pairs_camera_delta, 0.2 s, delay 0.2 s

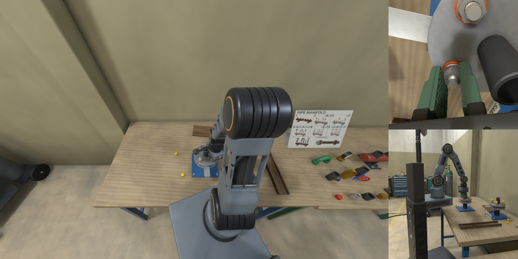R 104 157 720, 0 67 74, -39 -68 62, 18. Base. Head -21 48. Camera 1610, 0 -67 -74

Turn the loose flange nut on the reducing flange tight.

position x=+0 y=+0 z=+0 rotation rx=-0.5 ry=+34.0 rz=+37.5 grip=-18
